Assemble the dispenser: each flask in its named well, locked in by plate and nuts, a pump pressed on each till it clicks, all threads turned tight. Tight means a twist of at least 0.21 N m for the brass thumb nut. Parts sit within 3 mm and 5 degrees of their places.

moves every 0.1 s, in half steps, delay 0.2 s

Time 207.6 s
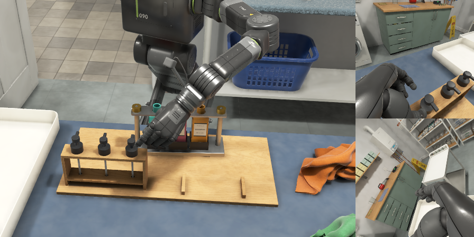C536 R399599570515518403402517488096t515488623i521606624m504606625r487607622l472604602e364626660 L480688486439577520532500595021t515478624i515428625m507457574r490460566l479461560e567645560

L480522509t500496500i500504500
L487512507t500496500i500504500e491496498
L495504505t500496500i500504500
Lt500496500i500504500
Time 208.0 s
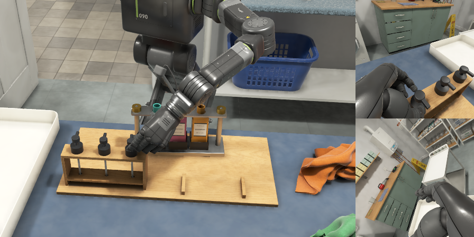C536 R398599569515518403402517488096t515488623i521606624m504606625r487607622l472604602e364626660 L476693487439577520532500595015t515474624i515431625m507457574r490460566l479461560e565647559

L500498502t500496500i500504500
Lt500496500i501504500
Lt500496500i501504500
Lt500496500i501504500
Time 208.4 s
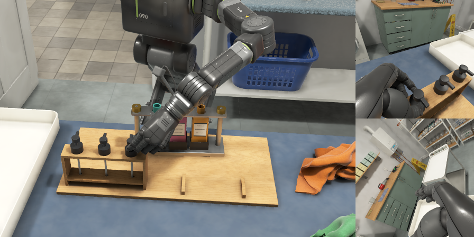C536 R398599570515518403402517488096t515488623i521606624m504606625r487607622l472604602e364626660 L475694488439577520532500595009t515470624i515436625m507457574r490460566l479461560e564646559

Lt500496500i500504500
Lt500498499i500502499
Lt501493498i501507498m500500499r500500498l500499498
Lt501488496i502511496m500500497r500500497l501500497
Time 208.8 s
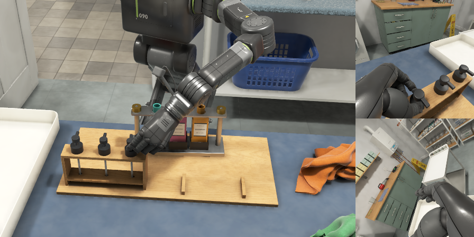C536 R398599570515518403402517488096t515488623i521606624m504606625r487607622l472604602e364626660 L475694488439577520532500595004t515467625i516438626m507457574r490460566l479461560e564646559

Ll501500497
Lt501487496i502512496m500500497r500500497l501500497
Li501512496m500500497r500500497
Lm500500497r500500497l500500498
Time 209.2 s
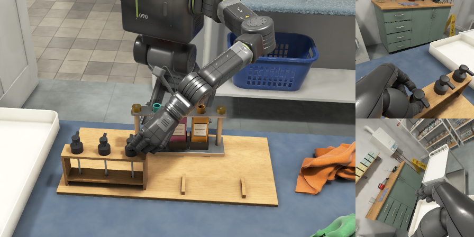C536 R398599570515518403402517488096t515488623i521606624m504606625r487607622l472604602e364626660 L475694488439577520532500595002t515465624i516440625m507457571r490460563l479461557e564646559

Lt501487496m500500497r500500497l500500498
Lt501486495i502513496m500500497r500500497l500500498
Lm500500497l500499498
Lt501485495i502514495m500500497r499499498l500499498
L500496502m500500497
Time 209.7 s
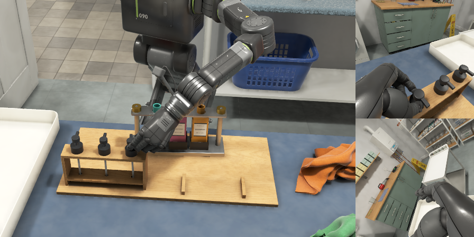C536 R398599570515518403402517488096t515488623i521606624m504606625r487607622l472604602e364626660 L475694488439577520532500595002t515465624i516440625m507456567r491460559l479461554e564646559

L500482502
L500460502m500499498r500499499l500499499
L500434502
L501416504t502485495r500499499
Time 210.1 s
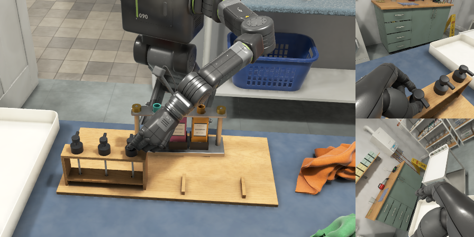C536 R398599569515518403402517488096t515488623i521606624m504606625r487607622l472604602e364626660 L475692488439577520532500595002t515465624i516441625m507456563r490459558l479460552e564645559

L500404502t502484495i502515495r500499499
L500402502e493456506
L501416504i503516494r500498499l500499500e493460506
L503428512t503483494e502466510
